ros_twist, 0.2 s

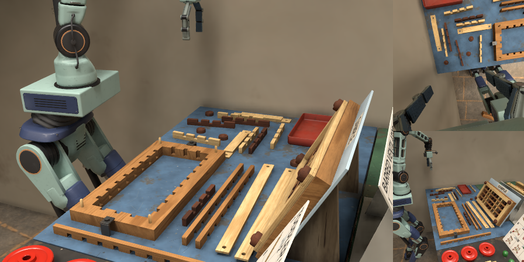R 342 289 331, 0 0 -100, 0 -100 0, 138. Base. Camera 871 -1296 658, -29 88 -38, 95 30 -3

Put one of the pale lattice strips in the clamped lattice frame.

twist: {linear: {x: 0.000, y: 0.000, z: 0.000}, angular: {x: 0.00, y: 0.00, z: 0.00}}
gripper: {position: 0.098}
cmd_vel: {linear: {x: 0.000, y: 0.000}, angular: {z: 0.00}}
